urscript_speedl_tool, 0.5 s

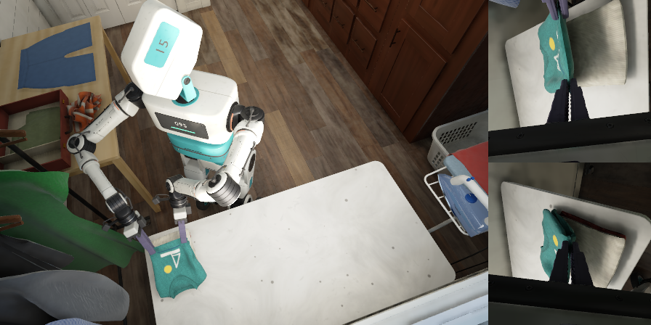R -469 1245 339, 32 82 -47, -27 55 79, 6. L -342 1245 383, -2 81 -59, -29 56 78, 5. Base. Camera 2115, -6 86 51, 100 7 0

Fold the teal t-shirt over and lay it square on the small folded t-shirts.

speedl(in_tool([0.002, 0.059, 0.013, 0.02, -0.01, -0.02]), a=5) # right
rq_move(241) # right
speedl(in_tool([-0.001, 0.060, 0.012, 0.02, 0.00, 0.00]), a=5) # left
rq_move(252) # left
set_base([0.000, 0.000, 0.000])
